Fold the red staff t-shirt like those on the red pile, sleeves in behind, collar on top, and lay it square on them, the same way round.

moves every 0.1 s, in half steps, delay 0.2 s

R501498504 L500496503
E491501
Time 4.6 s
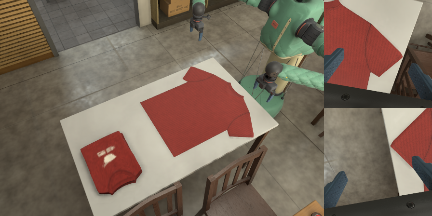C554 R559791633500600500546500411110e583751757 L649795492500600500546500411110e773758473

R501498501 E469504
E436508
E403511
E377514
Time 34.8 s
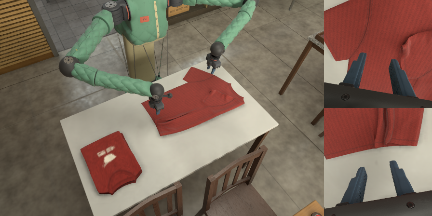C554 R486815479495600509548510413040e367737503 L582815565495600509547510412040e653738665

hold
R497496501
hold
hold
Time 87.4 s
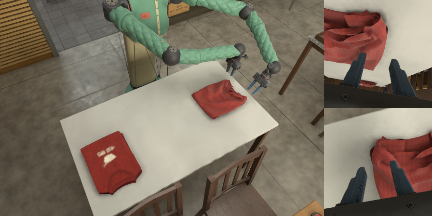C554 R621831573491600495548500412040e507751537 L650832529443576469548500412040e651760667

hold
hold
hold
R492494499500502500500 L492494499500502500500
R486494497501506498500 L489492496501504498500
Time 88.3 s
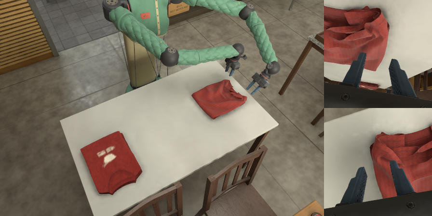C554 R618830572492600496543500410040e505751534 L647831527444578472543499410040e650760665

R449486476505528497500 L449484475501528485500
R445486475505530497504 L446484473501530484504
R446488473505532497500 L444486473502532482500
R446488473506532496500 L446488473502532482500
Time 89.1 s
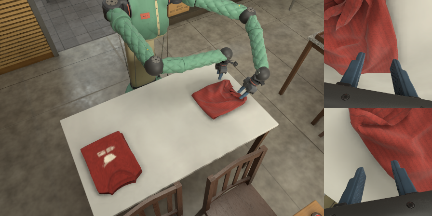C554 R596826561498600506499506400044e479752515 L625827515458590497497495400044e646754643

R450496473506532496500 L447498476502532482500
R450498473505532497500 L449500476502532482505
R452500473505532497500 L448498474499532483500
R452504473505532497503 L447500476501532484500e467494430
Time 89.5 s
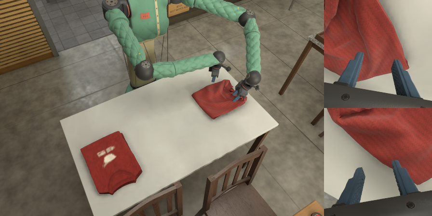C554 R586826554503599510475510404047e465754508 L614827510470595506473498404049e642752631

R452506473505532497500 L449504476502532482500e465490429
R456506475506532496500 L451504477500532481500
R456506473504532495500 L451506477499532483503
R456508473504532495500 L451508477501532484500
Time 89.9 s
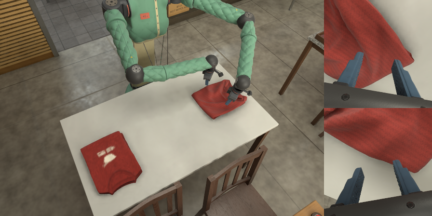C554 R577827549507599512456514412050e455756505 L605828505483598512453503412049e638750623

R458510473506532496500 L453508478501532484500
R459514471505532497500 L451512477502532482500
R461514472505532497500 L453514478500532481500e457500439
R463514473505530497500 L452514480499532483500e457502441
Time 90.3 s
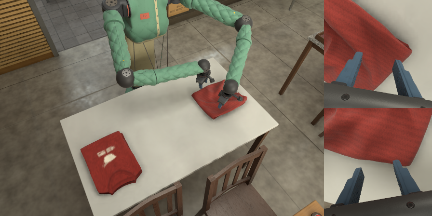C554 R568830543514598513436519426050e442759501 L595830500499599515434510426052e632749612

R464516475503528497500 L456514481501530485500e458506448
R467514478503526497500 L459512484501526485500e460506451
R474512483503522497500 L468510487500520487500e465504459
R482508485503516497500 L478506490501516492500
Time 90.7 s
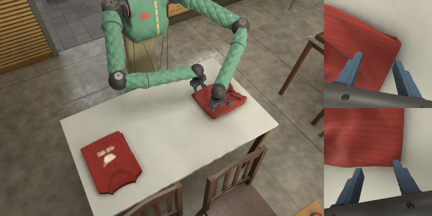C554 R561834537519597513422523442050e430763500 L585834495514598514420520443052e625747602

R487506494503510499500 L483504494501512496500
R491502495500506500500 L490504499499506496500
R496500499 L494500500
hold
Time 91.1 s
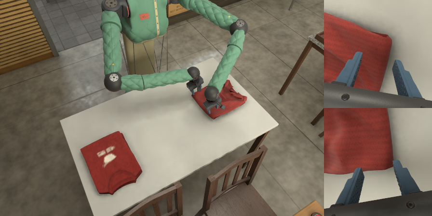C554 R557836534522597513416525452050e424766500 L581836493521597513416525452052e621746597

R499498502500500500500
R499496502 L499498502
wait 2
L499498502
R501498503 L501498503
hold
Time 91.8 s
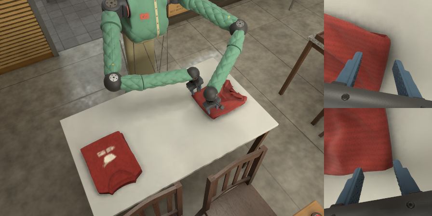C554 R557836534522597512416525452050e423766500 L581837492522597512416525452052e620747596

hold
hold
R497500501 L497502501
R497506501 L497506501499502502500
R497516501499502502500 L497516501499502504500
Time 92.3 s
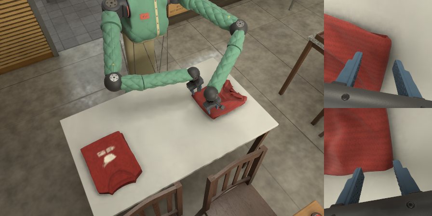C554 R558836534522597512416525452050e424766500 L581837493522597512416525452052e620747597

R497526503497502503500 L497524501499500504500
R497534503496500505500 L495534503496500505500
R497540501497500508500 L495540503496502505500
R497544501496502507500e525518508 L496544501496502505500
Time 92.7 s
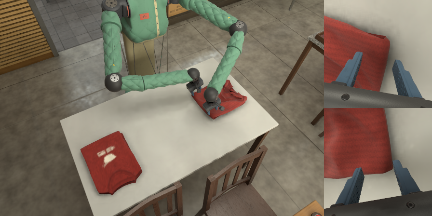C554 R557840534521597511415523453050e424768500 L581841493520597512415523452052e620749597

R497546501496502505500e525516508 L496542499496500505500
R497538503496502505500e520518509 L496536501496500505500
R497530501e516518508 L495528503496502505500
R497518501499500502500e513514506 L496516501
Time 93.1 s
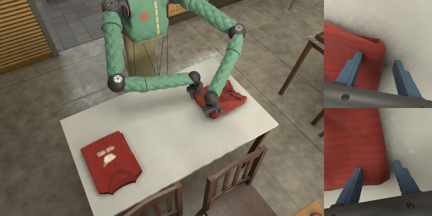C554 R557851534515598508414518453050e429771502 L580852492515598509414518452052e620757598

R497510501499500502495e509512505 L497510503499500502493
R501502503501500498500 L501502503501500498500
R504500506502500494488 L506500506502500494486
R506498506503500492500 L504498506504500495500
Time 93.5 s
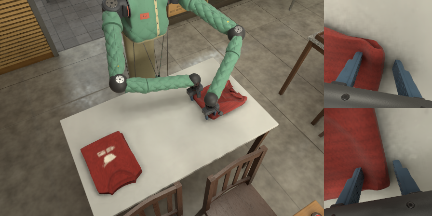C554 R557855534514599508413516453050e429772502 L580855492514599507413515453052e620758599

R506500506503500492480 L504500506504500493493
R507500504504500493500 L507498504505500491500
R505498504505500491493 L507498504505500491492
R505498504506500489500 L508498507506500489500
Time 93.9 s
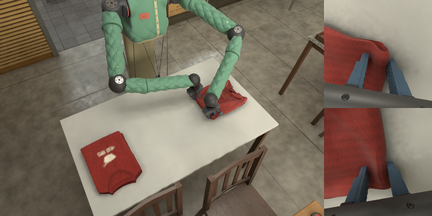C554 R558855535518598509414520453031e428774503 L581855493518598510414520453031e619758598

R506498506506500487493 L508498507506500487493
R508498507506500487500 L507498504506500487500
R504498506506500489492 L507498504506500489492
R504496506504500493500 L507496504503500492500
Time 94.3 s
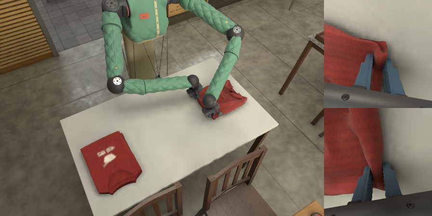C554 R560855536526596514416529454018e425777503 L583855494525596514416529454018e617756595

R506498506 L506496506
L506498506
hold
L501498503
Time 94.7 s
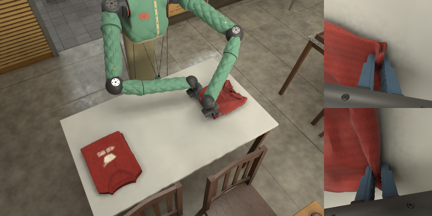C554 R561855536530594517418535455012e423779504 L584855495530594516418535455012e616755594

R499498504500500500494 L499498502500500500494
R499498504500500500494 L499498502500500500494
L499498502500500500494
hold
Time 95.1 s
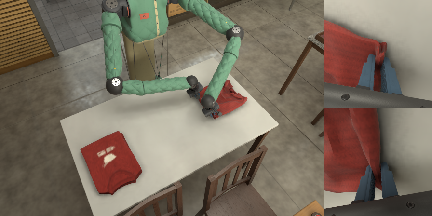C554 R562855537531594517418535455007e423779504 L584855495530594516418535455012e616755594

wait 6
R499498502 L501498503
R499494502 L503494503
R501488503499500502500 L503488503499500502500
R504480506 L505480504e497498497
